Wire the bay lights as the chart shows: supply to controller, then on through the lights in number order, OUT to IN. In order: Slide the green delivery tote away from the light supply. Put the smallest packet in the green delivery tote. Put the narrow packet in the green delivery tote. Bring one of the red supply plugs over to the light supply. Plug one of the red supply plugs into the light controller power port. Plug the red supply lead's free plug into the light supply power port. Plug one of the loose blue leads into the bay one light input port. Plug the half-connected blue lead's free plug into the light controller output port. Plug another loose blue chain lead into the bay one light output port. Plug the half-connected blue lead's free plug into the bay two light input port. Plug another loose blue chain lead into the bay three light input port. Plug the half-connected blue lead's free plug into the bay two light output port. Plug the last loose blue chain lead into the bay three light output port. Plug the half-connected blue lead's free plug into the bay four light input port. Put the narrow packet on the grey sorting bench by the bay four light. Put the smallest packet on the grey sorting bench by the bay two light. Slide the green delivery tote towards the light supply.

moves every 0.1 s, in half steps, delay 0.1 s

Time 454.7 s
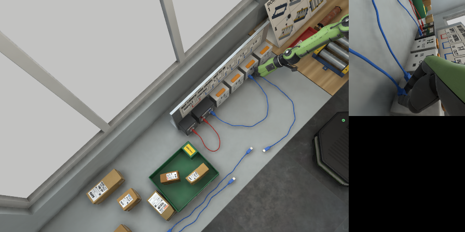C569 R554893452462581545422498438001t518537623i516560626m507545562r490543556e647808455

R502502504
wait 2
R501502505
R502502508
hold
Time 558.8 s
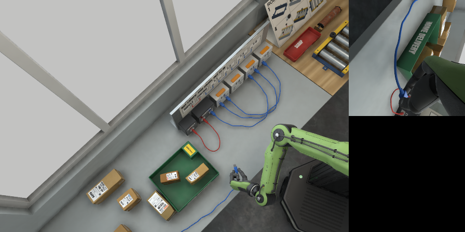C569 R516880310487549586409529470003t515534624i516559626m507545564r490542557e562810337

R537488485503474488500
R530490485502480489500
R522494490502486492500
R512498496
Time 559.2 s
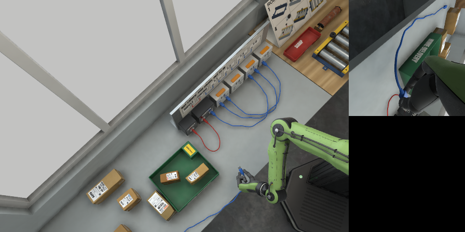C569 R522877307476549584418536455003t515534624i516559626m507545564r490542557e562805340

R504500498
hold
hold
hold
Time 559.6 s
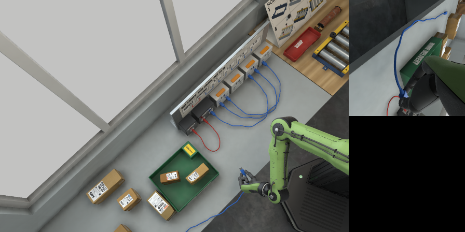C569 R523877306475549584419537455003t515534624i516559626m507545564r490542557e562806340

hold
hold
hold
R500500500500498500500
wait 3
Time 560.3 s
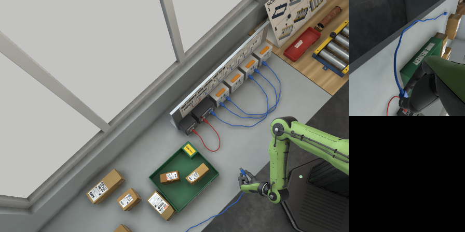C569 R523877306475549584419537454003t515534624i516559626m507545564r490542557e562805340

hold
B499500499
B494500494
B486500486
B475500478
